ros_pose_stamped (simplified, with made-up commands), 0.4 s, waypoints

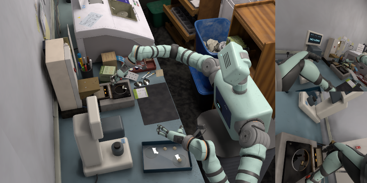R 570 -374 140, 29 -26 -92, 80 60 8, 59, tips 12 -10 103, 13 87 104, 6 37 62. L 416 127 301, -7 -90 -44, -99 13 -11, 81, tips 13 10 103, 18 -89 104, 3 -89 105. Camera 686 897 1387, -12 -68 -73, -98 20 -3
right_pose: {position: {x: 0.5696, y: -0.3745, z: 0.1400}, orientation: {x: 0.445, y: 0.873, z: -0.051, w: 0.191}}
right_gripper: {position: 0.0593}
right_thumb: {thumb_x: 0.0123, thumb_y: -0.0099, thumb_z: 0.1034}
right_index: {index_x: 0.0128, index_y: 0.0873, index_z: 0.1044}
right_middle: {middle_x: 0.0057, middle_y: 0.0367, middle_z: 0.0618}
left_pose: {position: {x: 0.4160, y: 0.1266, z: 0.3010}, orientation: {x: 0.536, y: -0.656, z: 0.382, w: 0.369}}
left_gripper: {position: 0.0806}
left_thumb: {thumb_x: 0.0127, thumb_y: 0.0102, thumb_z: 0.1033}
left_index: {index_x: 0.0178, index_y: -0.0890, index_z: 0.1043}
left_middle: {middle_x: 0.0034, middle_y: -0.0894, middle_z: 0.1053}

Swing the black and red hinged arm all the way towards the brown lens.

right_pose: {position: {x: 0.5860, y: -0.4191, z: 0.1558}, orientation: {x: 0.427, y: 0.874, z: 0.068, w: 0.222}}
right_gripper: {position: 0.0602}
right_thumb: {thumb_x: 0.0124, thumb_y: -0.0108, thumb_z: 0.1037}
right_index: {index_x: 0.0129, index_y: 0.0894, index_z: 0.1041}
right_middle: {middle_x: 0.0057, middle_y: 0.0365, middle_z: 0.0613}
left_pose: {position: {x: 0.4159, y: 0.1256, z: 0.3005}, orientation: {x: 0.536, y: -0.656, z: 0.382, w: 0.369}}
